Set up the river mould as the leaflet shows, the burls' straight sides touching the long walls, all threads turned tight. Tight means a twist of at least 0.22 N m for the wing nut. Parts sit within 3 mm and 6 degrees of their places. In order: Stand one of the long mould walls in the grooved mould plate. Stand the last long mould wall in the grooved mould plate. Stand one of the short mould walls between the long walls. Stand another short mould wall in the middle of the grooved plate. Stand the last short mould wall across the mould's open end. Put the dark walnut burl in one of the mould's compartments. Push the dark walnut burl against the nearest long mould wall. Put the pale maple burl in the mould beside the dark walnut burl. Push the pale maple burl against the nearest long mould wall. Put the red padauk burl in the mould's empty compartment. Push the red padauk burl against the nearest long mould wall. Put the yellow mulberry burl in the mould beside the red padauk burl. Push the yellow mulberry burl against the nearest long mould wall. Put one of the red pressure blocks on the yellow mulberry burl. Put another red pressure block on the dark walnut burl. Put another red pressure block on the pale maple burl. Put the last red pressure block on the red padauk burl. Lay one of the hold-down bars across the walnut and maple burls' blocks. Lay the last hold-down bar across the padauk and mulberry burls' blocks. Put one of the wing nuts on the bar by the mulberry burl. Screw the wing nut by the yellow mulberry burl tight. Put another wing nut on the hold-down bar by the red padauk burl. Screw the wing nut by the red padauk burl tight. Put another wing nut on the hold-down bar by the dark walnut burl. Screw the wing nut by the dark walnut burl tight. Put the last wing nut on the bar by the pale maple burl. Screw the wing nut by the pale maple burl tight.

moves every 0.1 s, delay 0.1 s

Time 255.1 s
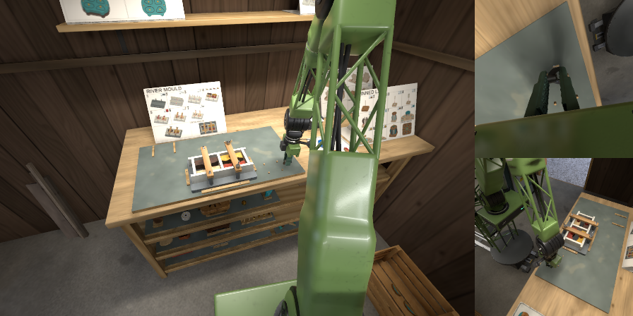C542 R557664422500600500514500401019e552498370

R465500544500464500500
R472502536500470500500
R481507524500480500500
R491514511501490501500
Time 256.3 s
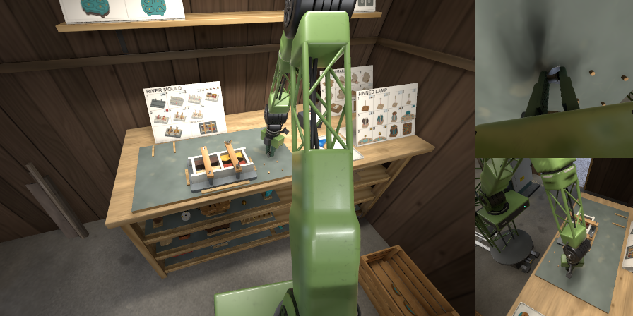C543 R542671441500600500566500425019e542509382

hold
R500499500
R500493500500501501500
R499485500500503502520
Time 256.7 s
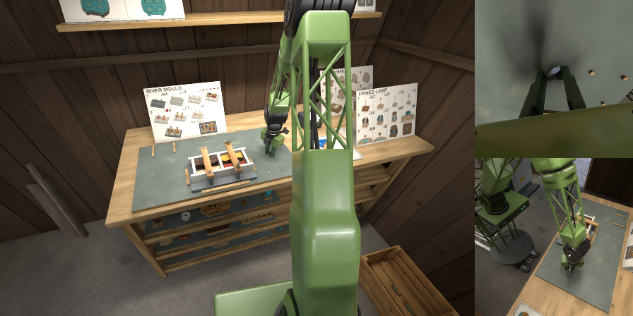C543 R542671441500600500566500424029e542509382

R499472499500512505500
R498464499500522510500
R498471498500531514500
R497485499499537516500
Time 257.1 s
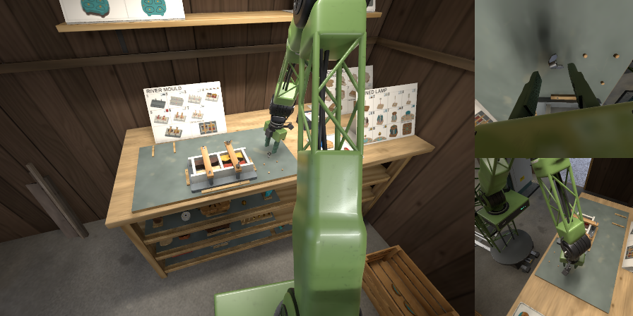C542 R541658441490599501546506411049e545502375

R497495501499538516500
R498497501500537515500
R499498501501535514500
R500499501501533512500
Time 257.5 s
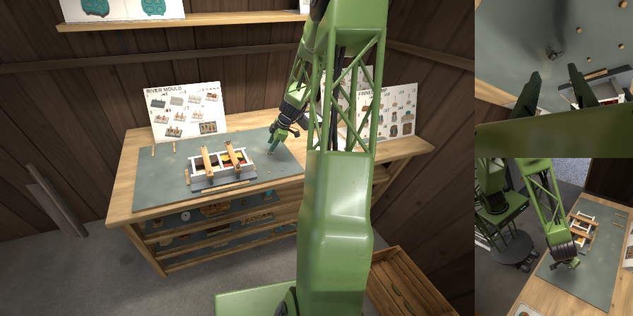C543 R540656441471595512490510401049e552499371

R501499502501531511500
R501499502500529510500
R502499502500528509500
R501499501500526508500
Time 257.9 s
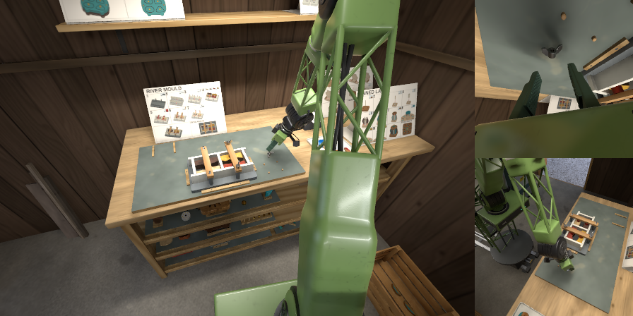C543 R540655442465590528446505416049e555498368

R501499501501521507500
R502501501501514505500
R501507501500507502500
R500513500
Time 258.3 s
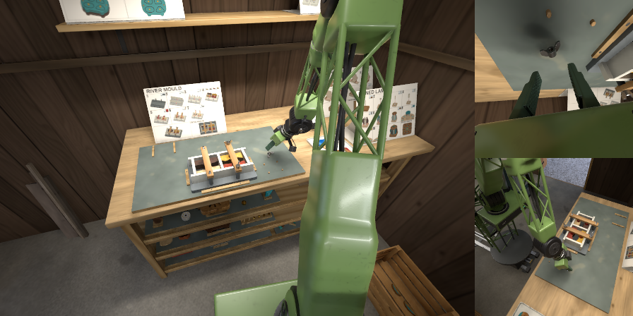C543 R541656442467586538425500434049e556497367

R499510500
hold
R500499500
hold
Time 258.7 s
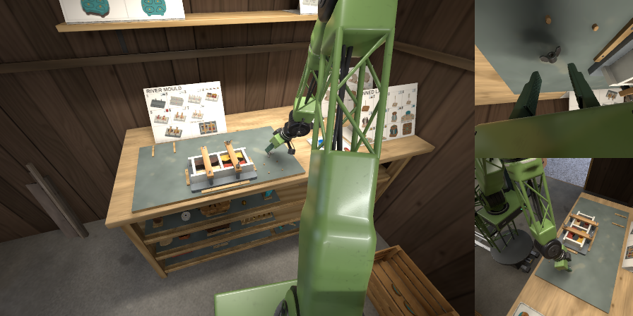C543 R541659442467587538425500434049e556499370

R500502500
R500508499
R500515499
R500520500500499500500
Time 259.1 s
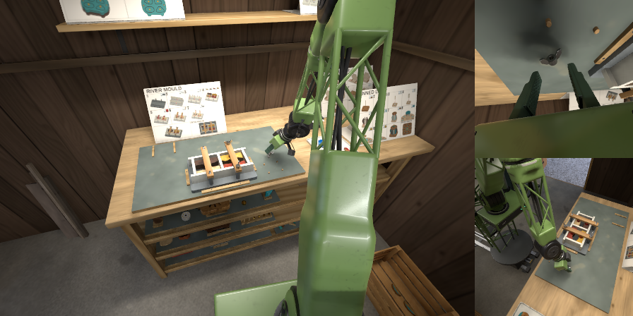C543 R541661442467587537425500434049e556500371

R500520499
R501515500
R500507500
hold
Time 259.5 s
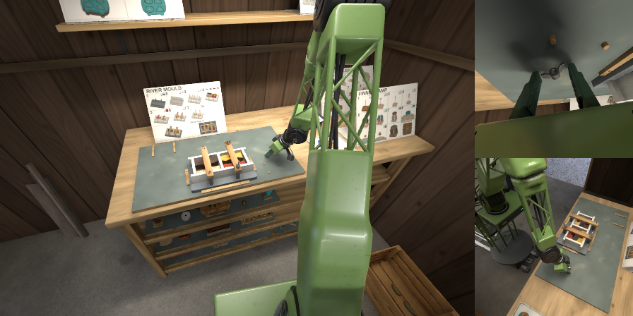C543 R541668442467587537425500433049e557505377

R500502499
R500501499
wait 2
R500500500500500500490
hold
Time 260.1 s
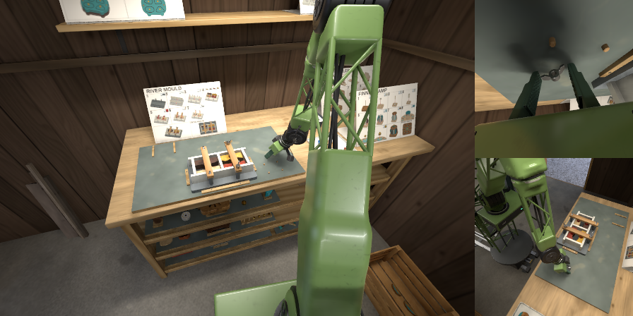C543 R541669442467587537425500433049e557506378

hold
hold
R500499500
R500495500
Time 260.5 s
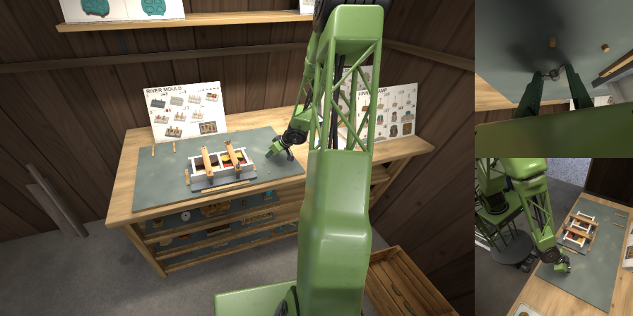C543 R541669442467587537425500433040e557506378

R498488500500500501500
R491474500500499504500
R482461499500497509500
R471453497498495514500
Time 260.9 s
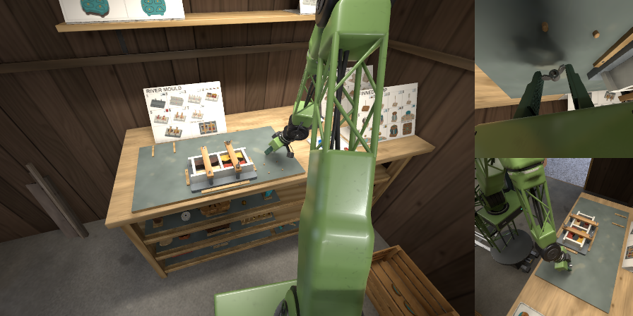C543 R538661442463585537426497433040e556502374

R462453496495493518500
R456453494490490519500
R455454493486489519500
R455464491481488516500
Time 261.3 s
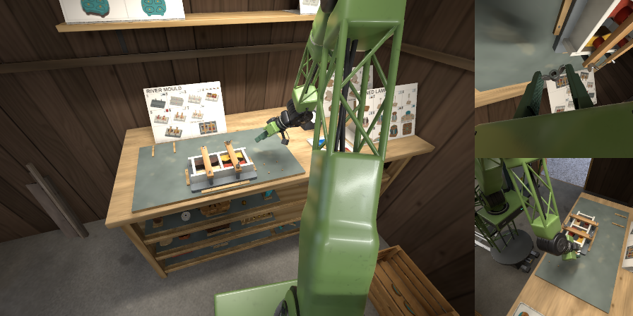C543 R522640440439576523438473427040e554495364

R455476489477486512500
R456488489474485507500
R458495488472485502500
R459499488471486495500
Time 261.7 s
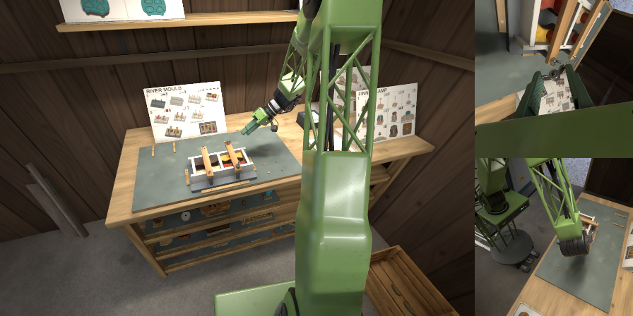C543 R503631435428568485457440432040e547498369

R461500489471486490500
R463500489472486483500
R465501490473486478500
R465500490476487472500
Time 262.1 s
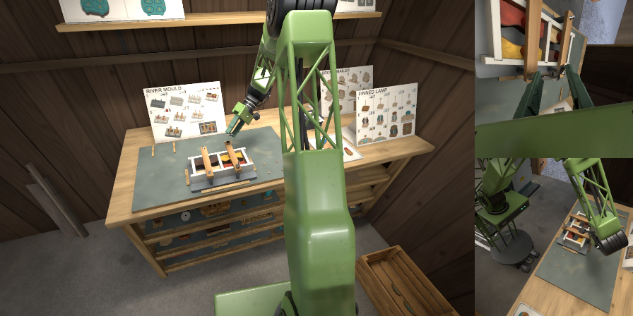C543 R487631430449566444455424452040e532508381

R467501493479488467500
R467500494484489462500
R468500495489490458500
R468499496494491455500
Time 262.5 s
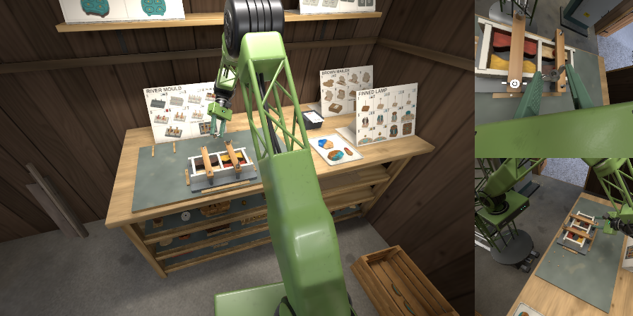C543 R474631427493562422427444462040e508520389

R469499498499492455500
R475509499502494463500
R483520499503496474500
R492524500501498486500
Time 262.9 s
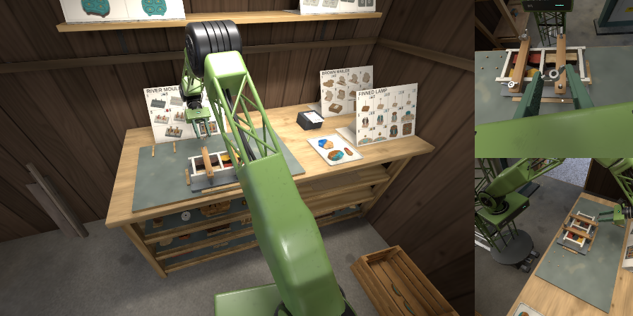C542 R462633427535553423411492455040e484532390

R496520500500499495500
R500512500
hold
hold
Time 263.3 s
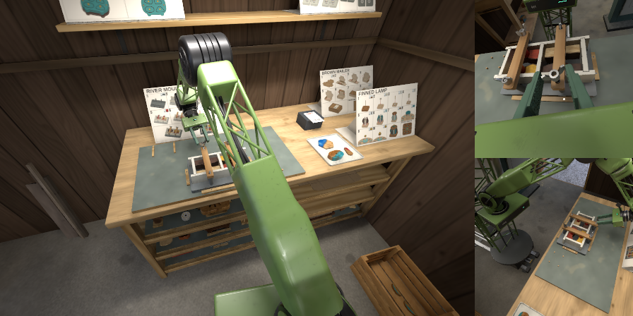C543 R461640427540550423411500454040e478539393

hold
R500503499
R500505498500499500500
R500506499
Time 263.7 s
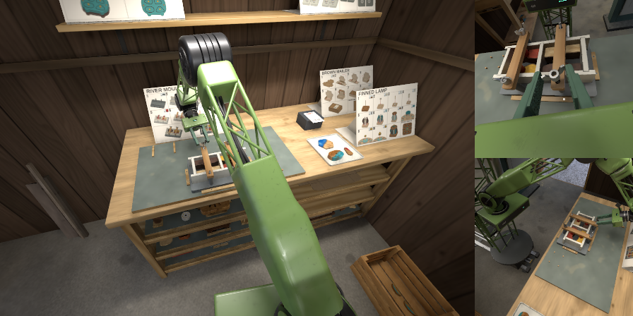C543 R461640426540550423411500453040e478539393

R500506500
R500507500
R500506500
R500504500
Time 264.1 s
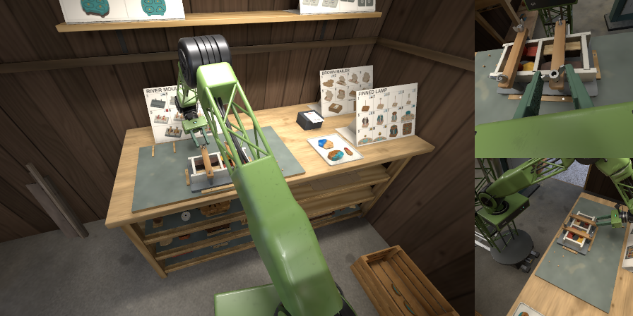C543 R461643426541550424412500453040e477540393

hold
R500502500
hold
hold
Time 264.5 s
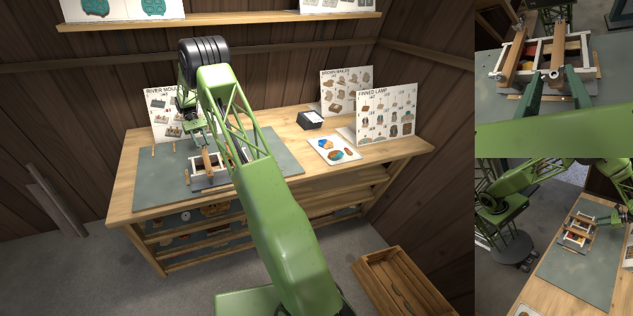C543 R461644426541550424412500453040e477541394

hold
R501501500500500500513
hold
hold
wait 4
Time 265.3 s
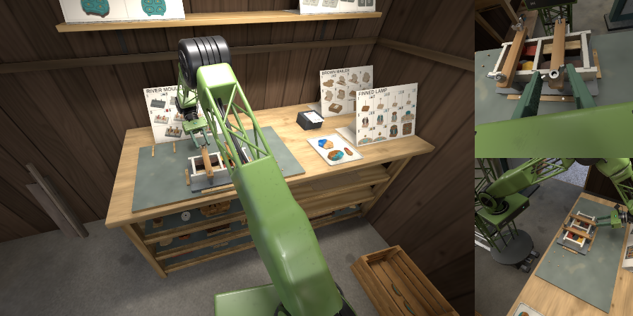C543 R461644426541550423412500453049e477541394

hold
R498498502
R496496506
R496490507501500500500
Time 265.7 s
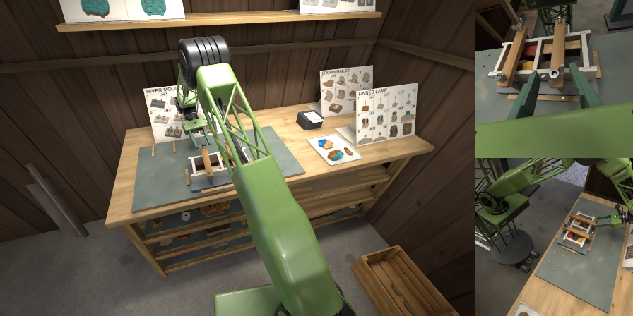C543 R460643427541550424412500453053e477541394

R498482504502501499500
R500480500508504497493
R501486499517509495500
R502494497526514494500
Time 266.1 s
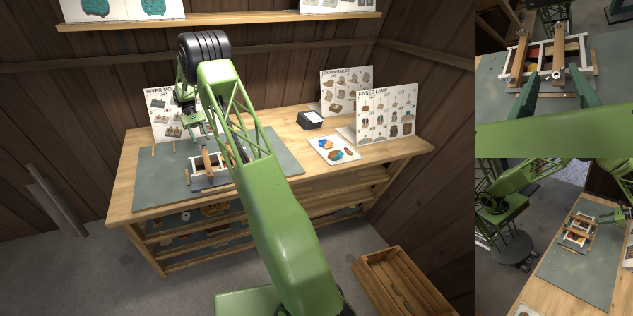C543 R460637428539555426410507457048e478537391

R503501497532519493500
R502505498534524494500
R501505499533526496500
R501504500532528498500
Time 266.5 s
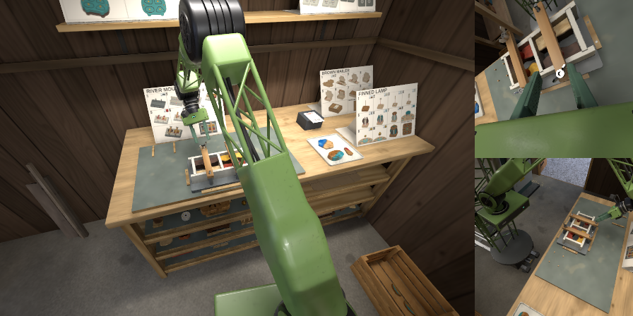C543 R461638427527581448404528494046e485520379

R501503500532529501500
R501502500530530503500
R501501500528531506500
R500501501523526507500
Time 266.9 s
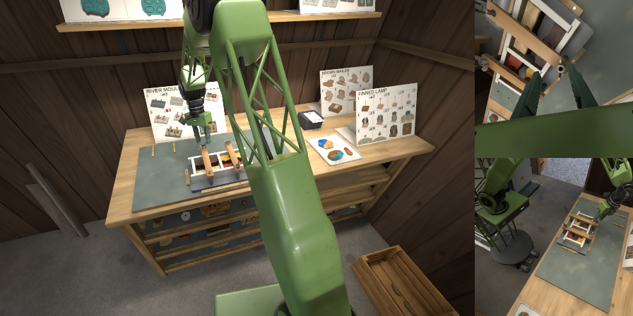C542 R461639427510598481413518547046e493503364

R501499500515518506500
R499505500508510504500
R500513500504504502500
R500515500501501500500
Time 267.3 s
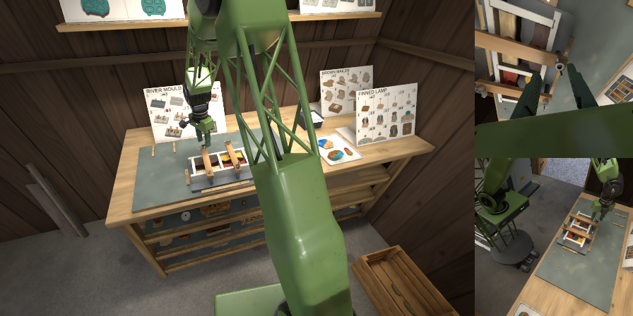C543 R461641427500600500427500568046e498495355

hold
hold
R500499500
hold
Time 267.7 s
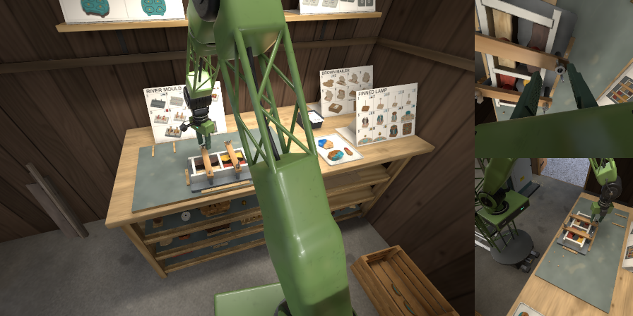C542 R461644427500600500427500568046e497496356

R501500501
R502500502
R507500504
R514500507
